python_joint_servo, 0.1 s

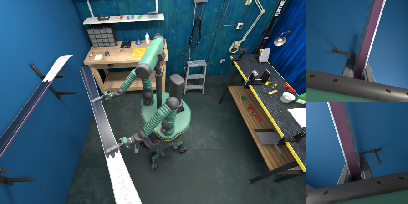R joints -38 -11 -46 140 -11 -43 90, 563 -249 247, 100 0 0, 0 -1 -100, 17. L joints -34 -9 -44 139 -15 -43 95, 568 251 246, 100 -1 0, 0 0 100, 14. Torso joints 521. Base. Camera 418 718 1176, -26 -58 -77, -89 46 -5
right.servo_j([-0.662, -0.188, -0.808, 2.451, -0.199, -0.744, 1.576])
right.gripper.move(0.017)
left.servo_j([-0.595, -0.154, -0.773, 2.431, -0.268, -0.746, 1.658])
left.gripper.move(0.014)
torso.move(0.521)
base.move(0.000, 0.000, 0.000)

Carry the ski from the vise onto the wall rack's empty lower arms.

right.servo_j([-0.659, -0.198, -0.803, 2.450, -0.193, -0.735, 1.567])
right.gripper.move(0.000)
left.servo_j([-0.594, -0.163, -0.766, 2.433, -0.254, -0.740, 1.644])
left.gripper.move(0.000)
base.move(0.054, 0.007, -0.067)
